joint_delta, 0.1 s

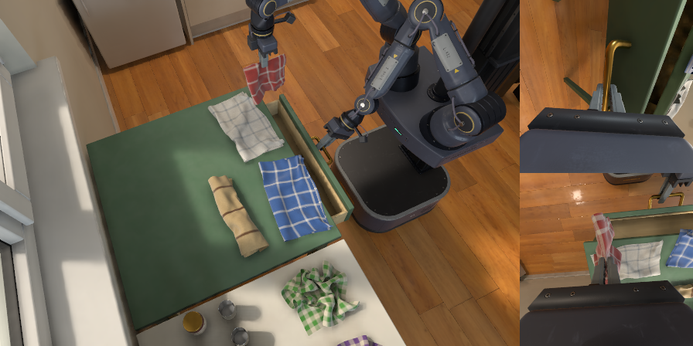R joints 4 37 20 57 -31 92 12, 570 -242 988, 0 0 -100, 0 100 0, 4. L joints -82 81 -50 120 -9 -15 -18, 449 -19 716, 68 -1 -73, 73 0 68, 12. Torso joints 404. Base. Camera 920 570 1867, -17 -45 -88, -91 41 -3

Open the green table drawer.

R500500500501500499500501 L475485512528502510502488 B500500500
